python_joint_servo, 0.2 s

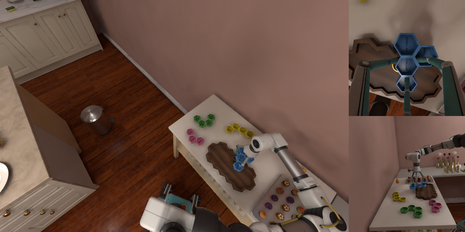R joints 65 63 -71 100 -103 87 -18, 485 -302 62, 0 0 -100, -60 -80 0, 56, tips 0 -32 198, 31 19 199, -31 19 199. Torso joints 376. Base. Camera 62 13 1086, 48 19 -85, 35 -94 -1
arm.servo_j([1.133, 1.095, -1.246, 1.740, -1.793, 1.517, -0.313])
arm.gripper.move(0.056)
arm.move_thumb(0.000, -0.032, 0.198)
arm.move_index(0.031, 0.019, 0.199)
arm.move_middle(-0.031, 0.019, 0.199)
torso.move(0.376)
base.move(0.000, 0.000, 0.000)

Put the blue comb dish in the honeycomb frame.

arm.servo_j([1.143, 1.074, -1.265, 1.800, -1.800, 1.528, -0.616])
arm.gripper.move(0.042)
arm.move_thumb(0.000, -0.006, 0.191)
arm.move_index(-0.007, -0.002, 0.186)
arm.move_middle(0.007, -0.002, 0.186)
